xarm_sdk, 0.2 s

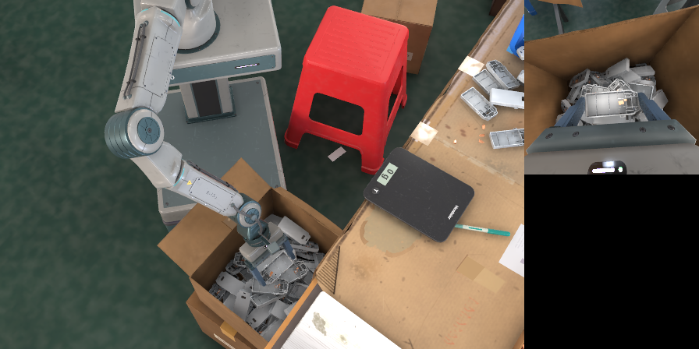R 594 128 547, 42 27 -87, 56 -83 1, 95. Camera 1111 80 2102, -46 3 -89, 15 99 -5
arm.set_servo_cartesian([593.7, 127.7, 546.5, 179.6, -29.8, 34.0])
arm.set_gripper_position(735)

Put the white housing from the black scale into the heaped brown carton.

arm.set_servo_cartesian([606.3, 124.5, 527.4, 179.6, -29.9, 33.9])
arm.set_gripper_position(704)
